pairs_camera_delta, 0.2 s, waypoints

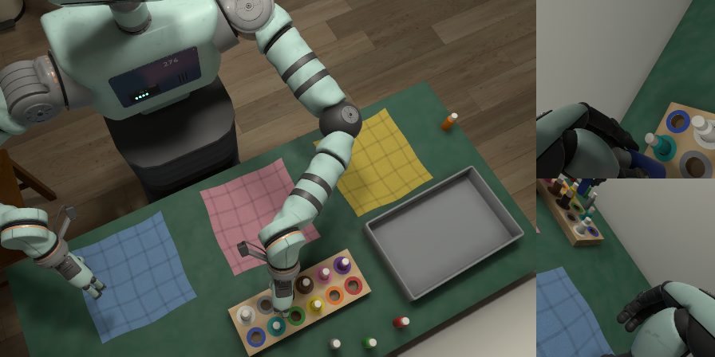R -380 218 962, -2 36 93, 66 70 -26, 36, tips 13 15 104, 18 64 105, 3 64 105. L 23 265 972, -2 33 94, -13 -94 32, 17, tips 13 -22 105, 18 -51 105, 4 -52 105. Base. Camera 1152, 1 -36 -93

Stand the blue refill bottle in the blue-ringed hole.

R: position x=+0 y=+0 z=+0 grip=+1 thumb thumb_x=+0 thumb_y=-1 thumb_z=+1 index index_x=+0 index_y=+1 index_z=+0 middle middle_x=+0 middle_y=+1 middle_z=+0 | L: position x=-27 y=+39 z=-13 rotation rx=-0.5 ry=+1.3 rz=+4.3 grip=-15 thumb thumb_x=+1 thumb_y=-12 thumb_z=-3 index index_x=+0 index_y=+8 index_z=-2 middle middle_x=-1 middle_y=+3 middle_z=-1 | base forward=+0 left=+0 turn_left=+0.0
